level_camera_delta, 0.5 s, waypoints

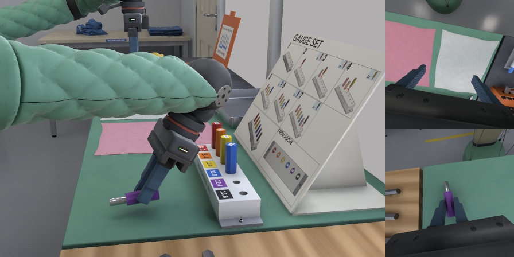R -84 325 654, -50 85 -14, -28 0 96, 20. L -170 182 1252, 0 100 0, -10 0 100, 110. Base. Camera 362, 0 31 95, 100 0 0

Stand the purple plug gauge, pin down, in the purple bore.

R556466513516506439480 L500500500500500500500 B500500500
